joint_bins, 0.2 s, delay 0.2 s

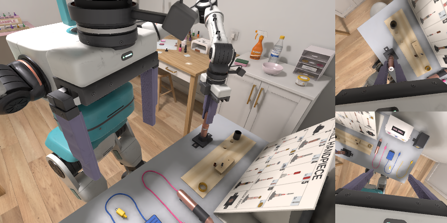R joints 147 40 -117 99 -47 98 -129, 388 -208 356, 0 0 -100, 0 -100 0, 128. L joints 120 47 -121 115 105 -75 111, 410 210 126, 0 0 -100, 77 -64 0, 22. Torso joints 329. Base. Camera 556 -362 588, -39 69 -61, 85 52 4

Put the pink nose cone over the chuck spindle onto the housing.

128 128 128 128 128 128 128 255 134 125 120 128 131 133 201 0 128 128 128 128
